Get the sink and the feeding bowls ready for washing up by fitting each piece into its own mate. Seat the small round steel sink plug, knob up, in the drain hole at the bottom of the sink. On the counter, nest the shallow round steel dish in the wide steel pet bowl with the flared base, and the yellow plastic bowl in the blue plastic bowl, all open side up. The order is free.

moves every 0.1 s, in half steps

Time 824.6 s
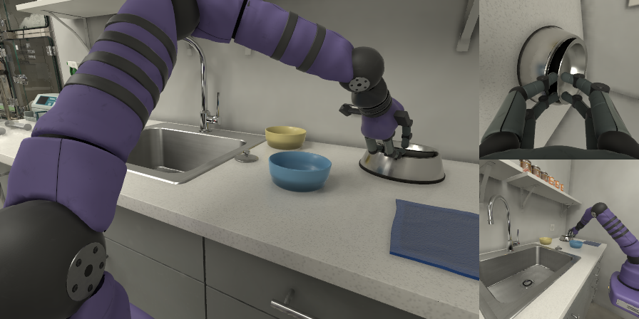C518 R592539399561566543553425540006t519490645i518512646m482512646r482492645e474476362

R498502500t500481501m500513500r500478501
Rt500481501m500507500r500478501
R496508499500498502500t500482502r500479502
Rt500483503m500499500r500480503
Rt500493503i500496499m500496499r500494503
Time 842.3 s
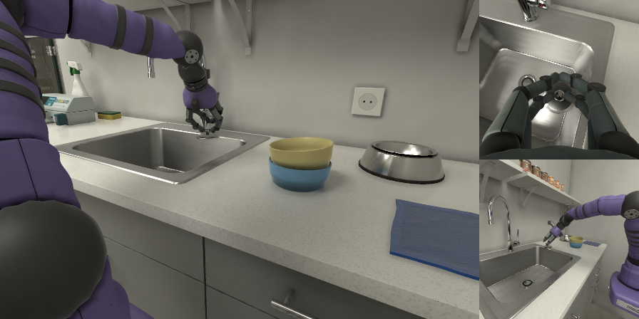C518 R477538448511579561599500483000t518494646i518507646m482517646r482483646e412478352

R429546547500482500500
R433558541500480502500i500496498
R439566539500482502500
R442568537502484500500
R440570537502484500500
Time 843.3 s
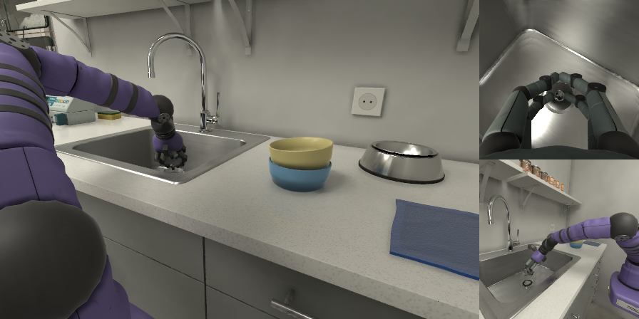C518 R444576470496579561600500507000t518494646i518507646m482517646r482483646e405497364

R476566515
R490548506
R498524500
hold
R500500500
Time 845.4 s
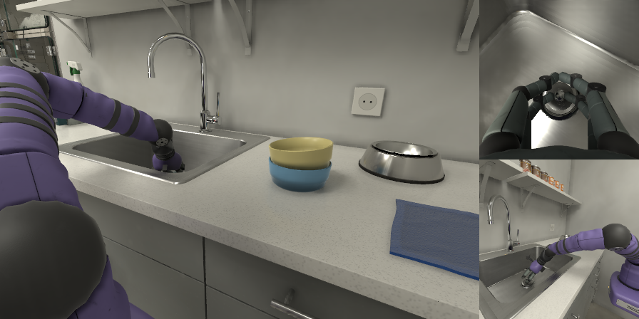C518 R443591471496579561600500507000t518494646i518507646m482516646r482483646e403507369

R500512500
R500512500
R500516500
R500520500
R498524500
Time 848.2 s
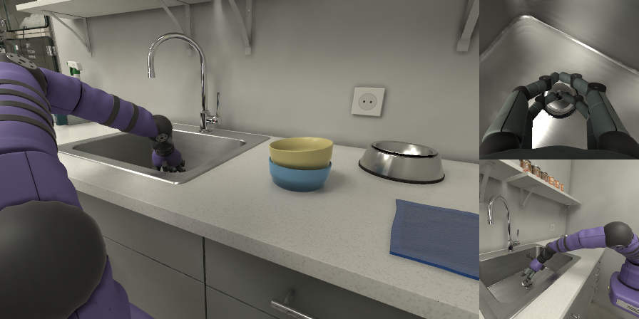C518 R443587470495579561600500508000t518494646i518507646m482512645r482487645e403505368

R503442480t500477504i500522504m500520504r500480504
R504420468t500459503i500542503m500539503r500462503
R503410460t500457501i500549500m500541501r500459501
R503406451t500467497i500535497m500529498r500471498
R505406446
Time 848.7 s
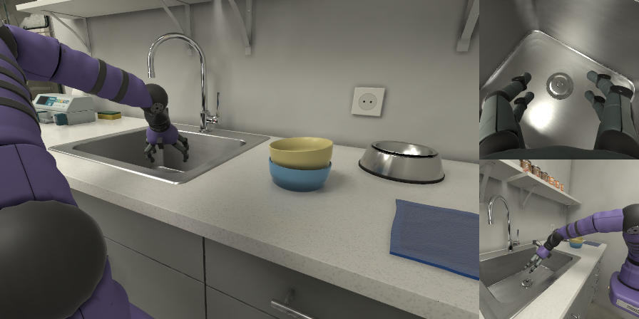C518 R444563460495578562600500508094t518445648i518555648m482555648r482445648e403490357

R504410439t500493498
R505414435i500502499
R507416436t500501500i500500499
R507418438
R505430446
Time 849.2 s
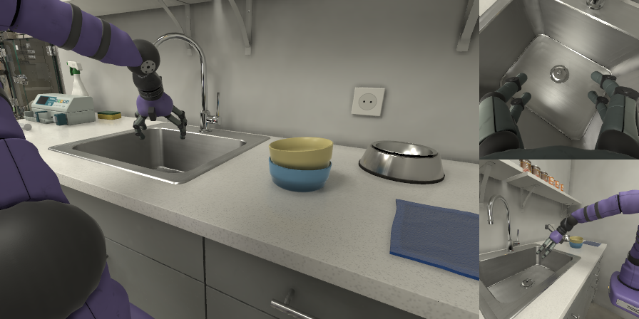C518 R445540443495578562600500508100t518442647i518558646m482558647r482442647e403474337

R502444457
R502470476
hold
hold
hold
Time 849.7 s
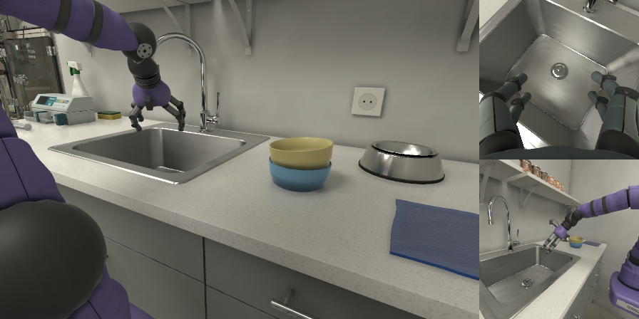C518 R445535438495579562600500507100t518442647i518558646m482558647r482442647e404470331

R522490487500502500500t500497500i500503501m500503500r500497500
R547480474500506500500t500492500i500507501m500507500r500493500
R573470460500512500500m500507500r500493500e517482488
R590466452500516500500i500504500e517484488
R597464445500520500500
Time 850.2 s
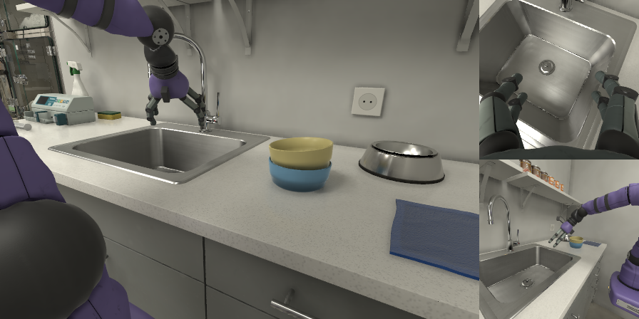C518 R463528428502578562600500497115t518434647i518565647m482565647r482435647e408467328

R602464444500522500500
R602468444498522500500e521486499
R604470445498522500500e521490507
R604474443500524500500e525490508
R604478443500524500500e531488509
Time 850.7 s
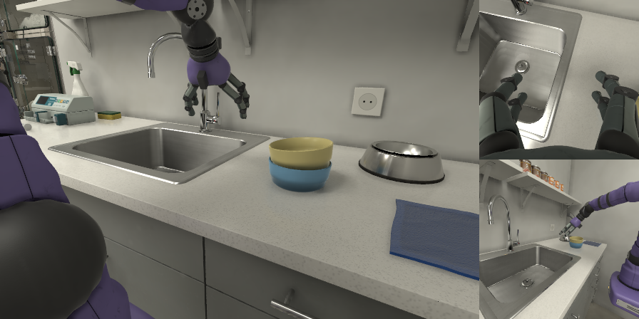C518 R492520413514579560597501476115t518434647i518565647m482565647r482435647e414463327

R606484443498522500500e536486511
R607490441500520500500e545484511
R607496441500520500500e552482508
R607502441500518498500e559480504
R602510444499512498500e571476494
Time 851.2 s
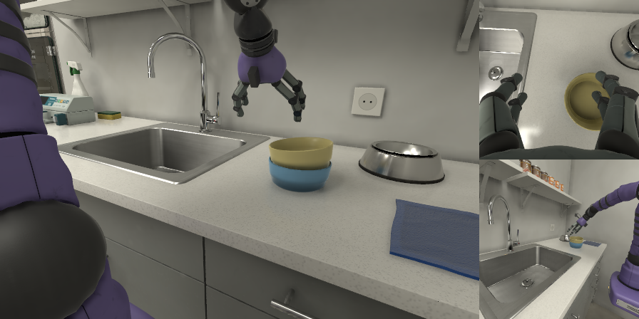C518 R521518396525579557591500459115t518434647i518565647m482565647r482435647e428458329

R593514448e580474484
R573518460500502500500e571478480
R550522473e554486482
R524514487
R507504496
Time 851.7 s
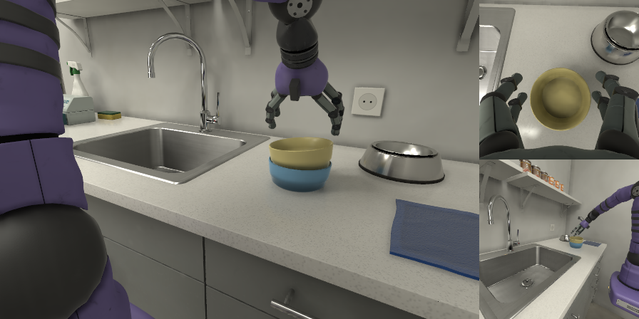C518 R536523388525579556591500458115t518434647i518566647m482565647r482435647e445453324

hold
hold
hold
R500504500
R500508500
R502510499
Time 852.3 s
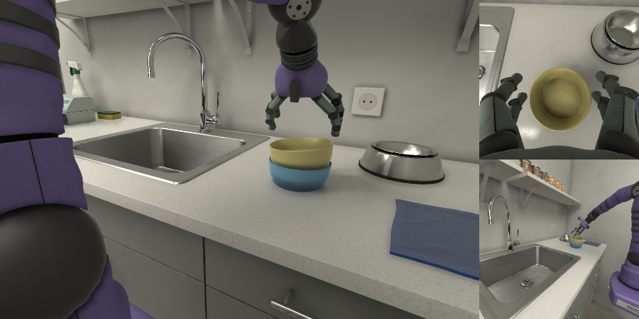C518 R536524388526579556591500458115t518434647i518566647m482565647r482435647e445452324

R500512500
R500512500
R500510500
R500510500
R500510500
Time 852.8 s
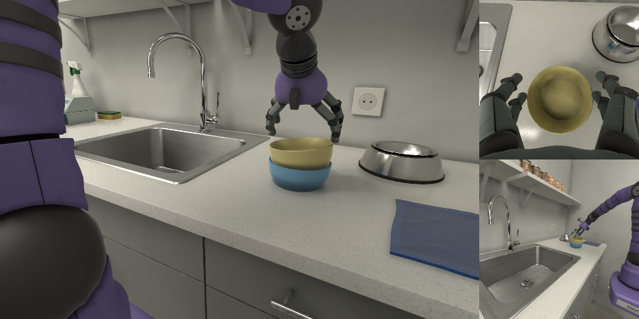C518 R536527388526579556591500458115t518434647i518566647m482565647r482435647e447452323

R500508500
R500506498
R500506500
R500508500
R498508500
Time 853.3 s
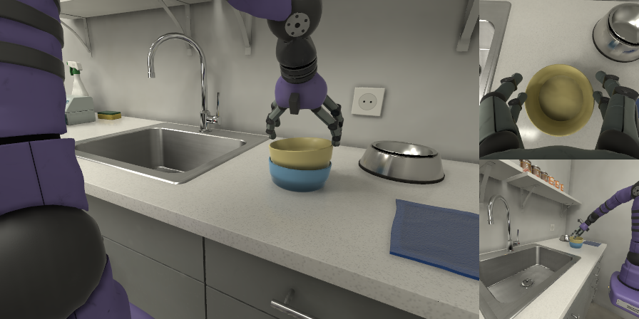C518 R536529388526579556591500458115t518434647i518566647m482567646r482435647e448452323

R498506500
R500504500
hold
hold
R498498500496500501500t500499500i500501500m500500501r500499500
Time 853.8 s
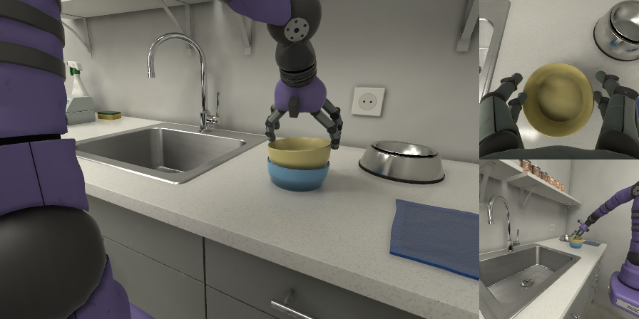C518 R536530388526579556591500458115t518434647i518566647m482566646r482435647e448452322

R497496497491502502500t500494500i500507500m500506500r500493500
R496498499485504503500t500489498i500512498m500511498r500488498
R494500499479504503500t500485494i500516494m500516494r500484494
R494504499472504504500t500486493i500514493m500514493r500486493
R494510499468504503500t500489494e478532573
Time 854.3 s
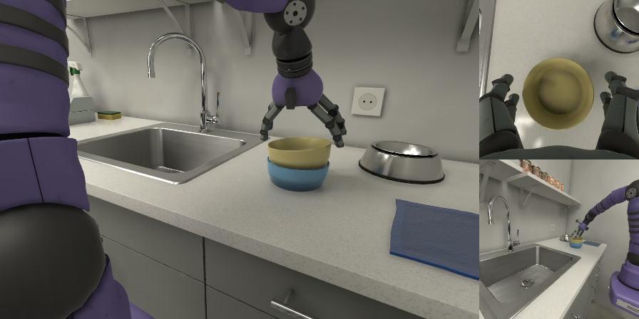C518 R535530387525588541590495456126t518419642i518581643m482581643r482419642e443456333

R496518499470504503500e485534570
R496522499476504505500t500499499
R499520498485504503500
R500516500491502502500
R500512502
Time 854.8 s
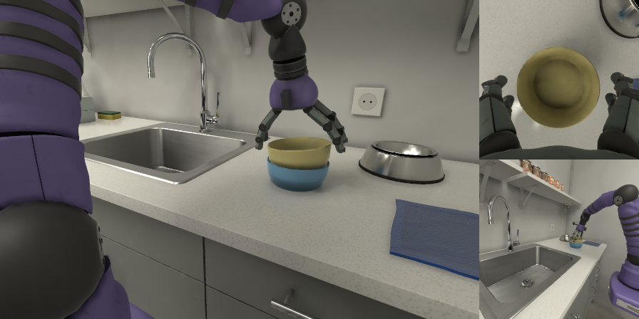C518 R534536387523595523588489454126t518414639i518586640m482586640r482414640e442462346

R500508500
hold
hold
hold
Rt500506504i500492505m500495504r500506504
Rt500511507i500487507m500489507r500511507
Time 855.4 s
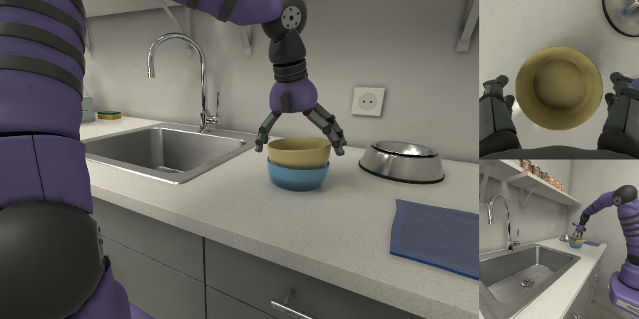C518 R534537387523595523588489454126t518417641i518583642m482584641r482417641e442462347

Rt500511507i500486507m500488507r500512507
Rt500510504i500487503m500486504r500513504
Rt500507501i500489501m500486501r500513501
Rt500506500i500495500m500492501r500501500
Rt500497499i500497502m500498502r500504502
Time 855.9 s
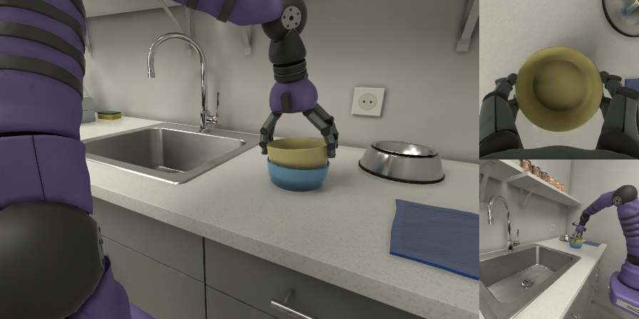C518 R534537387523595523588489455125t518429646i518569646m482569646r482427645e442462347

Rt500499501i500490504m500492504r500512505
Rt500505503i500482505m500484505r500521506
Rt500508502i500480504m500480504r500522505
R500498500t500507502
R502494500m500483504
R502490499503500505500
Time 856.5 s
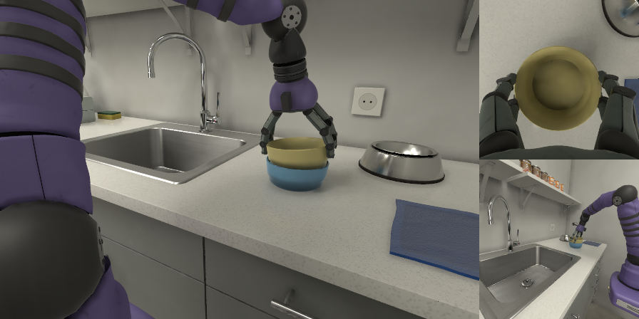C518 R534536387523595523588489455123t519427646i518566648m482567648r482428646e442462347

R502490499506500510500i500483503m500485503
R502492499505500512500
R502494499505500512500
R502496499504500507500
hold
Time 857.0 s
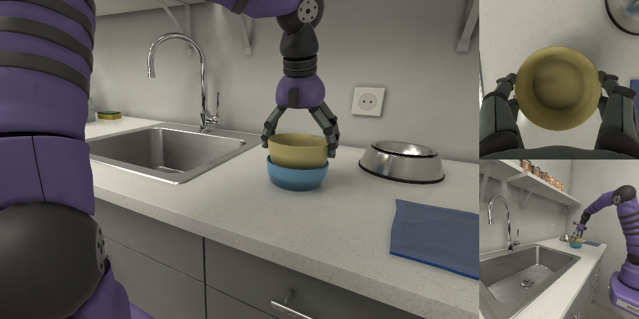C518 R535535386515595527589500454123t519427646i518566648m482567647r482428646e447460344

hold
hold
hold
R500504498501500502500
R500508498
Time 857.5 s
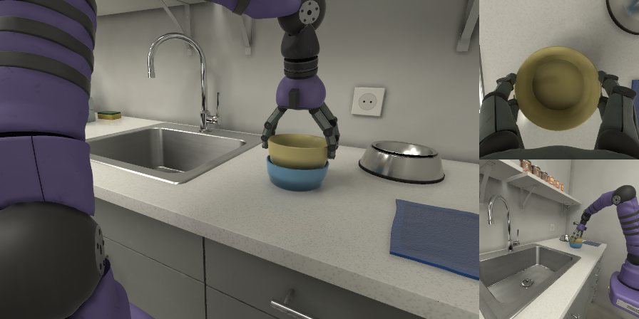C518 R535535386514595528589501454123t519427646i518566648m482567647r482428646e448460344

R502508499501500502500
R500506500
R500504500
R500502500
hold
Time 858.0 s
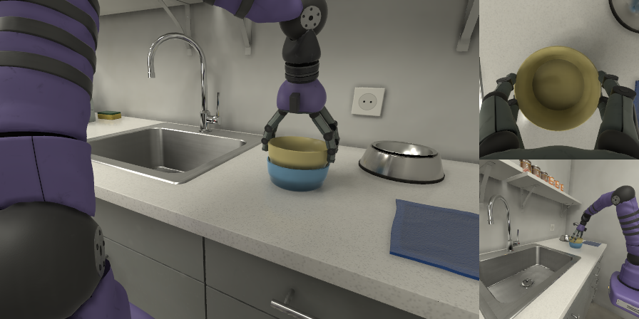C518 R535537387513595528589502454123t519427646i518566648m482567647r482428646e449460345

R500500498
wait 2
Rt500505502i500488503m500489503r500517505
Rt500502501i500496501m500496501r500506502
R500498500t500499500i500501500m500501500r500499500
Rt500499500i500501500m500501500r500499500
Rt500498500i500501501m500501501r500499501
Rt500498500i500502501m500502501r500499500
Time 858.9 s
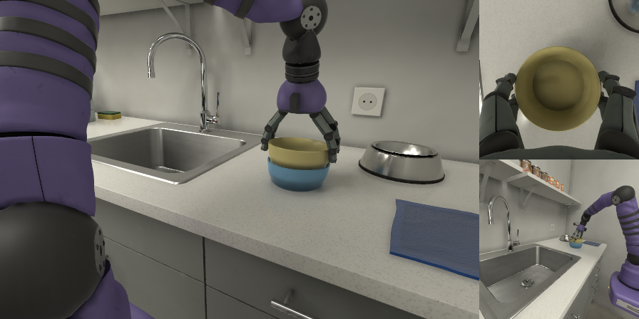C518 R535537386513595528589501454126t519425646i518569648m482570647r482424646e449460345

Rt500495497i500507498m500506498r500496498
Rt500491494i500513494m500514493r500490494
Rt500487491i500516490m500518489r500485490
Rt500491494m500513492r500490493
Rt500496497r500495497
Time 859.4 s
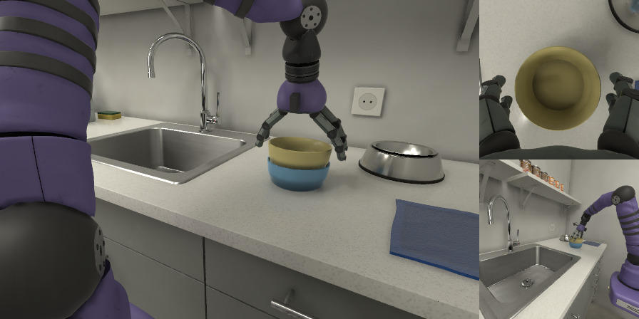C518 R535537386513595528589502454126t519412638i518585639m482587638r482412637e449460345

Ri500504498
hold
Rr500501500
Rr500501500
hold
R500496500
R500476498
R499454498502500499500
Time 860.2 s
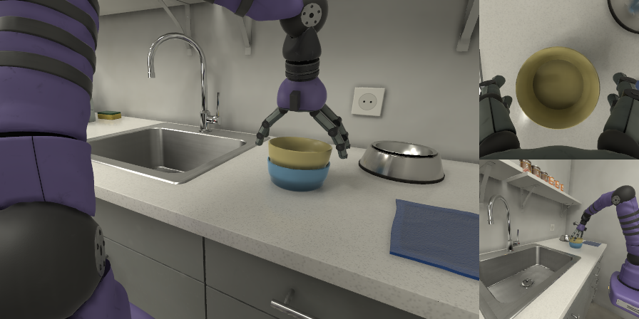C518 R535536386513595528589501454126t519412638i518588638m482588638r482412638e449460344

R494436490512504493500
R490426483522510487500
R486430474528512484500e441482439
R483438469528512484500e430496457
R483442467525510483500e428508475
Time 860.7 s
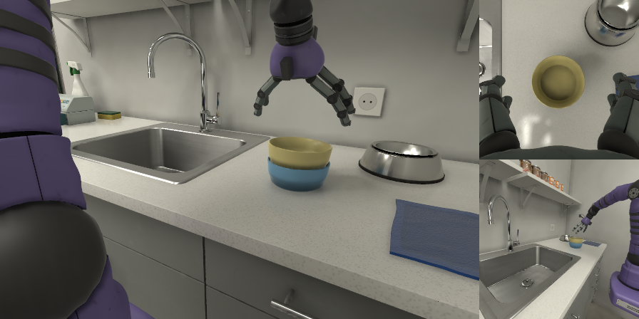C518 R532517382527585545585501447126t519412638i518588638m482588638r482412638e436456331

R485448470520508486500
R490470481510506492500
R498492493503502497500
hold
hold
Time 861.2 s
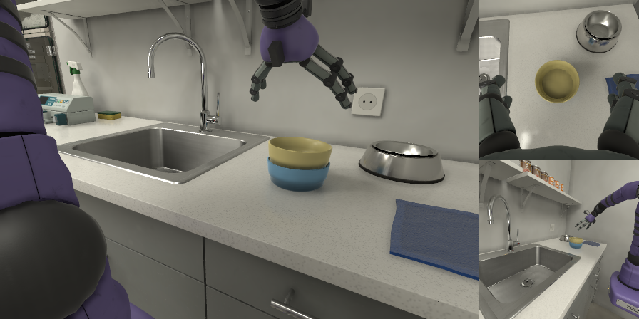C518 R530509377535578551583500444126t519412638i518588638m482588638r482412638e427458329

hold
hold
hold
hold
hold
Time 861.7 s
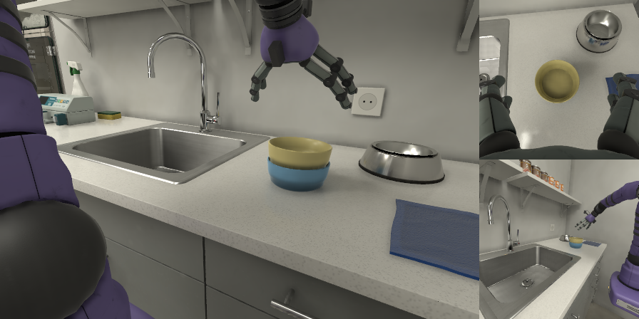C518 R530509377535579551583500444126t519412638i518588638m482588638r482412638e427458329

hold
hold
hold
hold
hold
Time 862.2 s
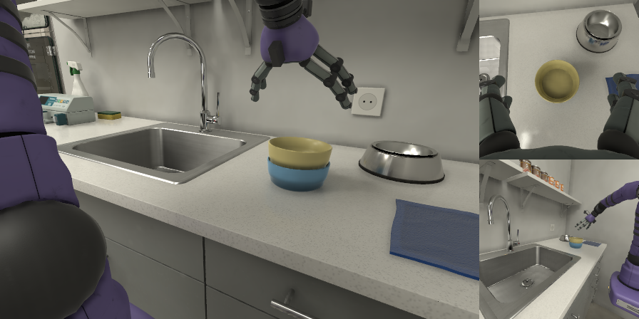C518 R530509377535579551583500444126t519412638i518588638m482588638r482412638e427458329

done
